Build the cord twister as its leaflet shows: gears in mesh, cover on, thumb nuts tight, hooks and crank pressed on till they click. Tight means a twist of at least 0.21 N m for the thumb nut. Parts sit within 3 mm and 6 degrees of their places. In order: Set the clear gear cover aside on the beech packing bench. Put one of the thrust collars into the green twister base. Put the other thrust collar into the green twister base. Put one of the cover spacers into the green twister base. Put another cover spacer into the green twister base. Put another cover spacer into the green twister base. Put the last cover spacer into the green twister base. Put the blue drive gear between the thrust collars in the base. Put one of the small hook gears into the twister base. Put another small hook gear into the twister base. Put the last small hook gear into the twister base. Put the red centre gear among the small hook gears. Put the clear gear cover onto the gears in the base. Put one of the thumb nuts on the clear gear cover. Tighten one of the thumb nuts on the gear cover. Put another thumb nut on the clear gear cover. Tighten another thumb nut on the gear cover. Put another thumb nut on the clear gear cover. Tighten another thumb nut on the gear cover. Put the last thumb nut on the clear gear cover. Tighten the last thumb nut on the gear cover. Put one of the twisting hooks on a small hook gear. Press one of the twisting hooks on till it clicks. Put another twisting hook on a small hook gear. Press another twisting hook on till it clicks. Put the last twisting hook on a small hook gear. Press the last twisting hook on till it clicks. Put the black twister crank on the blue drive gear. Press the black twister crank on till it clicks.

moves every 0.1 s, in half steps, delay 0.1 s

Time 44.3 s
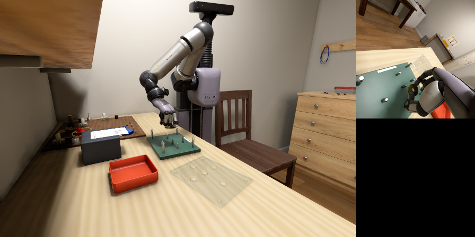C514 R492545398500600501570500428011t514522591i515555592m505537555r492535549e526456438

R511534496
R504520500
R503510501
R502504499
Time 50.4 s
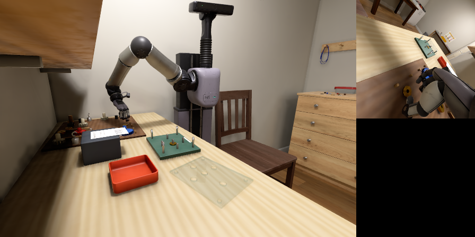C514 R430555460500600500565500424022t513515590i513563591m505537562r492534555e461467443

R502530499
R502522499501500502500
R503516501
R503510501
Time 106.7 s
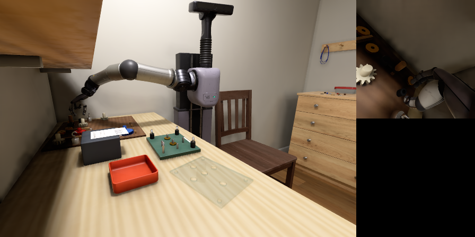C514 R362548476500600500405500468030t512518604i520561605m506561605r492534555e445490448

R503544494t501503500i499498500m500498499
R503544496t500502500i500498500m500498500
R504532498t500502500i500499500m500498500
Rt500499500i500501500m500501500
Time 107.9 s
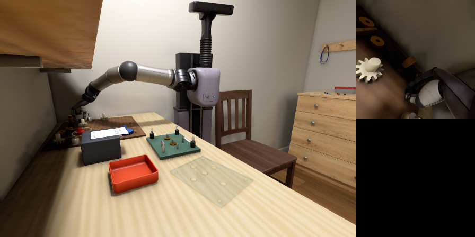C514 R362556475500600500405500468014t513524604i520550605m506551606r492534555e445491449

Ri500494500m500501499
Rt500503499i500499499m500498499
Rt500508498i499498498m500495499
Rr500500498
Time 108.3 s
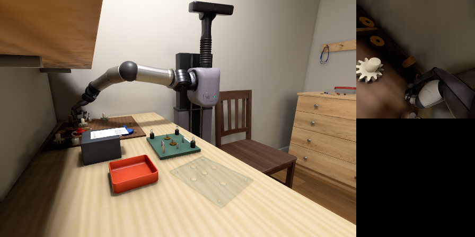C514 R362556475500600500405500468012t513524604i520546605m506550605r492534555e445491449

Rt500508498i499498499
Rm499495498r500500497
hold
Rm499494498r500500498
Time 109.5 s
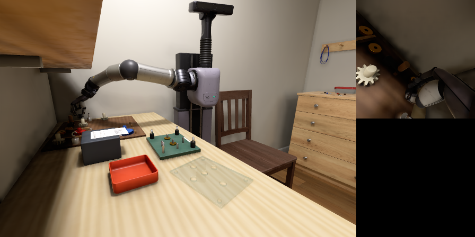C514 R363548475500600500405500467010t513525604i520546604m505550605r492535548e446490448

R581468440500466500500
R601480422500458500500t500510497r499501499e563448448
R612484414500452500500e572448447
R618486411500450500500m500492496
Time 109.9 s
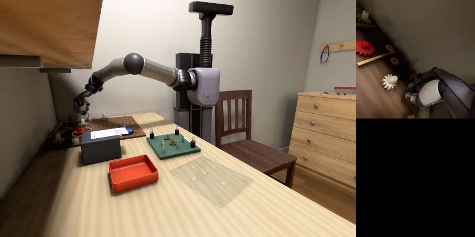C514 R375543465500600500413500451009t513526604i520546604m505550606r491536547e453484440

R619488410499448498500t499510497
R619488410499448498500
R621488409501448497500
R621488409502450499500
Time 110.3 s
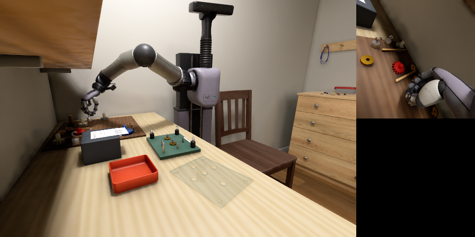C514 R394541450499600500430499428009t513526604i520546604m506550605r491536547e466476432

R621488409502450499500
R621488409499450498500
R619488410499448498500i499499500
R619486410499448498500
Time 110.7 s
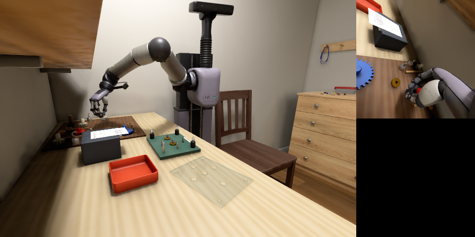C514 R413539435499600500453500412009t513526604i520546604m506550605r491536547e482472426

R619486410500448500500
R620488412502448499500
R620488412500450500500
R620488412499450498500
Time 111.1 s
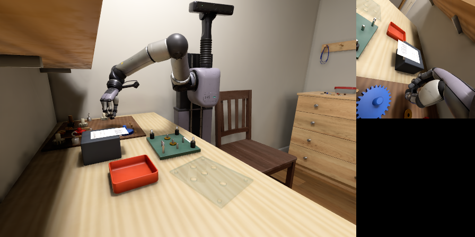C514 R433537420499600500481500402010t513526604i519546605m506550605r491536547e499469424

R619488413499450498500
R619486413501450497500
R618486411500450500500
R619486410500450500500e577510515
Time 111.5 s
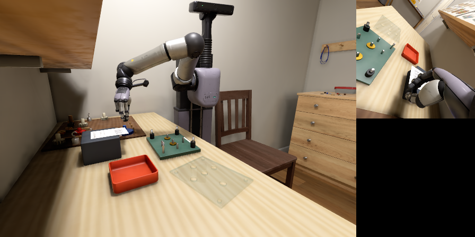C514 R452535406500600500509500400010t513526604i519546605m506550605r491536547e515468425

R619488410500448500500
R619488413499448498500
R617490414499450498500
R615494415499452498500
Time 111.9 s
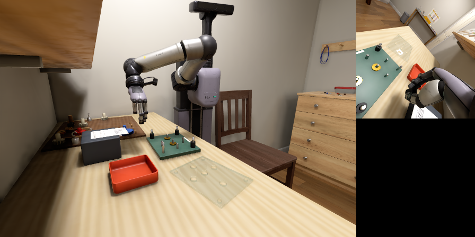C514 R471533391500600500537500407010t513526604i519546605m506550605r491536547e527470428

R601512427500458500500
R579542444500468500500
R550558466500480500500t499510497m499491496
R526556486
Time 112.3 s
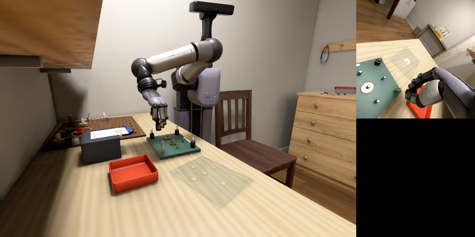C514 R486536379499600501557501418010t513526604i519546605m506550605r491536547e533472429

R511540496497496499500
R505524502
R503512501
hold
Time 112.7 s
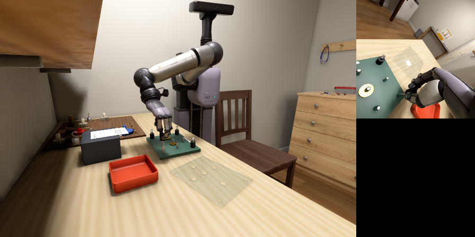C514 R489543377500600500560500420010t513526604i519546605m505550605r491536547e534476428

hold
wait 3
R501498502
R500498504e504508498
Re504508498
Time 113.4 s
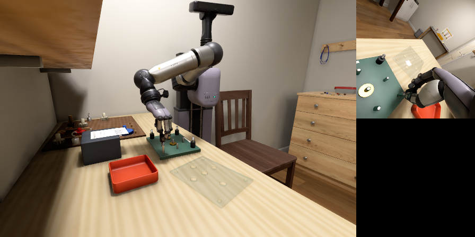C514 R489544377500600500560500420010t513526604i519546605m505550605r491536547e534476427

Rt498510497
hold
hold
R502500504
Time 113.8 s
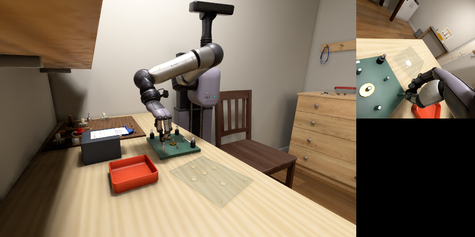C514 R489544378500600500560500420010t512526604i519546605m505550605r491536547e534477427

R502504504
R501506502
R498508501
R499506503
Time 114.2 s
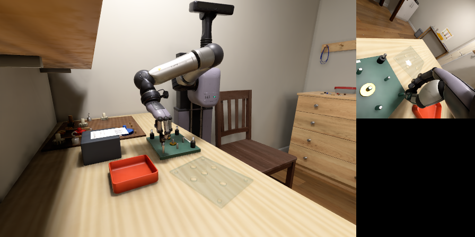C514 R488545378500600500560500420010t512526604i519546605m505550605r491536547e534477427

R501504506
R506504506
R509504504
R507504501
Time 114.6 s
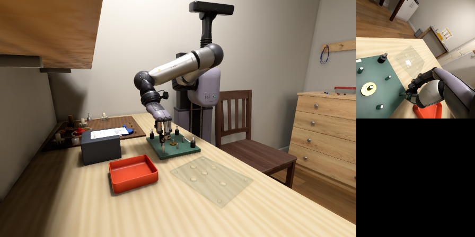C514 R489545378500600499560500420009t512526604i519546605m505550605r491536547e534478427

R505506497
R503516496
R501528497
R498536501
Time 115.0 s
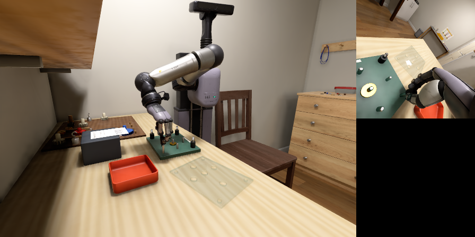C514 R489547378500600500560500420010t511525604i519545605m505550605r491536547e534478427

R497538504
R497538504500500500500
R499532503
R499520503
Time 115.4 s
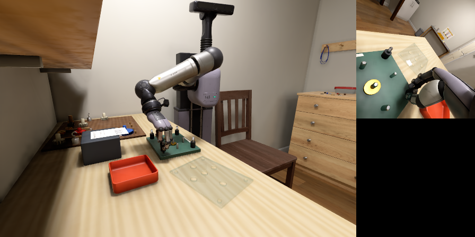C514 R489553378500600500560500420010t512525604i519546605m505550605r491536547e533481425

hold
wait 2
R499500503t500506499i500499500m500495498
R499498503t500499500i500500501m500499500
R499496503t500498500i500502500m500501500
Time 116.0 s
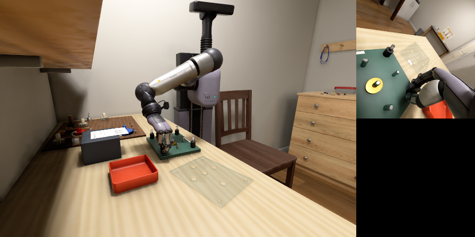C514 R489555378500600500560500420010t512525604i520546605m505550605r491536547e533482425

R499492503t500497500i500503500m500502500
R499478503t500496500i500504500m500503500
R501458502t500495500i500509500m500507500r500499502
R502426504t500498500i500509500r500499504
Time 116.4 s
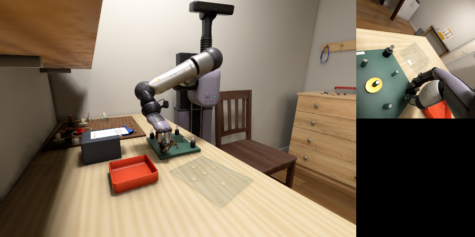C514 R488553378500600500560500420018t512521604i520550605m505554606r491536547e533481425

R498402508500502500500t501500500i500506500m500503500r500499504
R484398520500506500500t501499500i500504500m500502500r501499505
R466414539500512500500r501499504e499462519
R443448563500520500500r500499504
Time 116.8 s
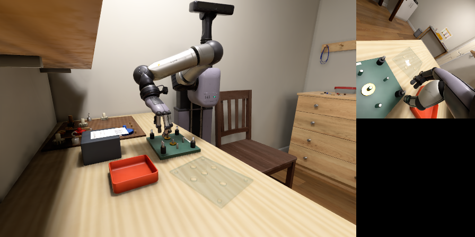C514 R487539380500600500558500419026t512520604i520559605m505559606r492534552e534475428

R424480582500526500500
R413502595500530500500r500500501
R409512600500532500500
R408516603502534499500
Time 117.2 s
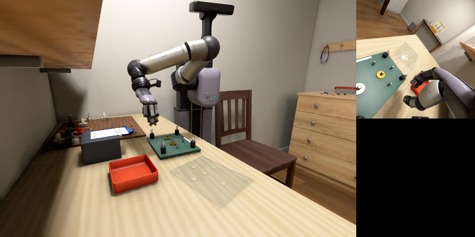C514 R475535392500600499546499411028t513519604i520559605m505559606r492534555e531470429

R408516603501534502500
R408516603501534502500
R410516602501532502500e419500480
R408516603502532499500e405504481
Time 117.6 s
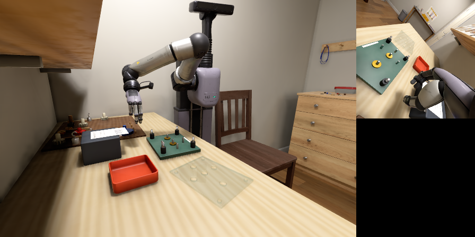C514 R459538409500600499528499404028t513519604i520559605m505559606r492534555e520468426

R409518600502532499500
R415516594501530502500
R428516580501526502500
R450516559501520502500
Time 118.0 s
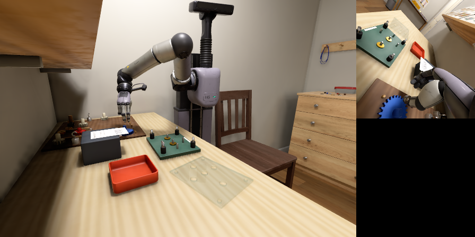C514 R444541425500600500511500401028t513519604i520559605m505559606r492534555e504469424

R472520536
R487516518
R495510507
R498504501
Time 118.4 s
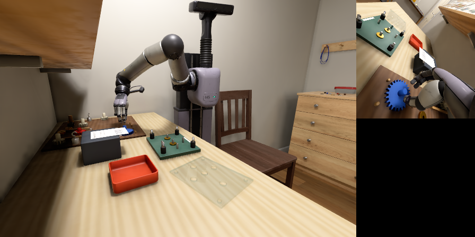C514 R439544431500600500504500400028t513519604i520559605m505559606r492534555e495470424

hold
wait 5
R504500498
hold
hold
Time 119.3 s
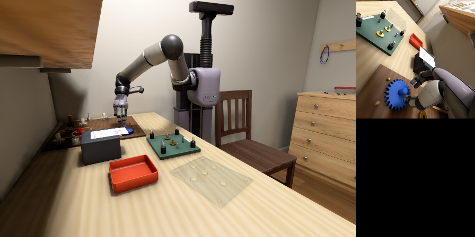C514 R439544431500600500504500400028t513519604i520559605m505559606r492534555e495470424

R501498502
R501498502
hold
R502506499
R504522498
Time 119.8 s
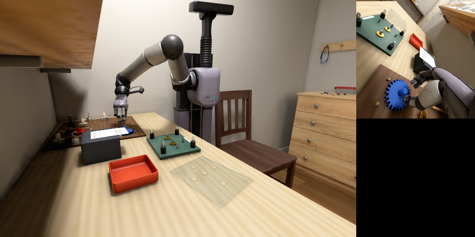C514 R439545430500600500504500400028t513519604i520559605m505559606r492534555e495470424

R505536497t500503500i500499500m500498499
R504544498t500507499i500496500m500496499r500500499
R502538499t500502500i500499500m500498500r500500501
Rt501507499i500496499m500496499r500500499
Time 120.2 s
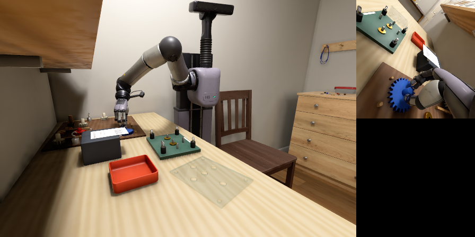C514 R439550430500600500504500400021t513523604i520557605m505557605r492534555e493472423

Rt500498500i501500500m500501500r500500501
R503502501
Rt500502501i500497501m500496501
Rt500503500i500495500m500496500
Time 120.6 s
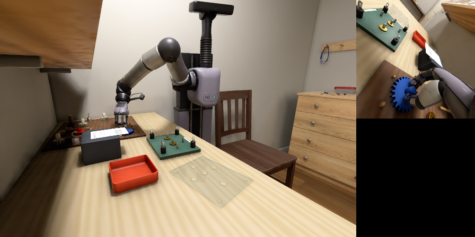C514 R439553430500600500504500400022t513522604i520557605m505557605r492534556e492473423

Rt500504500i500494500m500495500
Rt500504500i500494500m500495500
Ri500494500m500495500
Rt500499500i499493500m500497500
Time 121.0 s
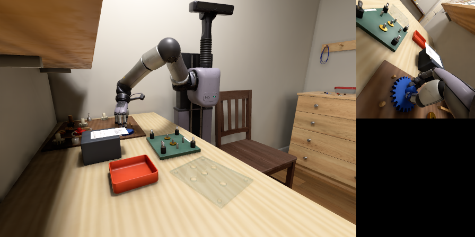C514 R439553430500600500504500400011t513526605i521550606m505551606r492534556e492473423

Rt500505499i499497499m500498499r500500499
Rt501511497i498496498m500497498r500500497
Rt501515495i499496497m500496497
Rt501511497i499496498m500497498r500500498
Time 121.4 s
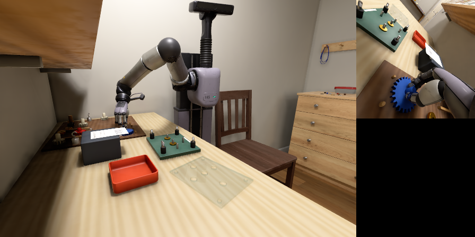C514 R439553430500600500504500400009t513527605i520548606m505550605r492534554e492473423

Rt501509497m500496498r500500498
Ri499494498r500500498
Rt501509497m500495498r500500498
Rr500500498
Rt501510497r500500498
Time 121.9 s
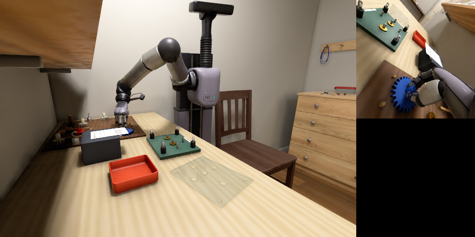C514 R439553430500600500504500400009t513528604i521549606m505550605r492534551e492473423

Rr500500498
R501494502i498494498r500501498
R503480501t501511497
R503460501m500494498r500501499
R506440499500498500500r500501499
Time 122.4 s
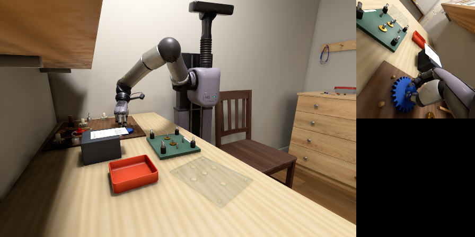C514 R439551430500600500504500400009t513528604i520549606m505550605r492535548e492472423

R511430496500494500500
R532442487500484500500t501513495i499493497m499494497
R553460480500474500500
R573478471500462500500
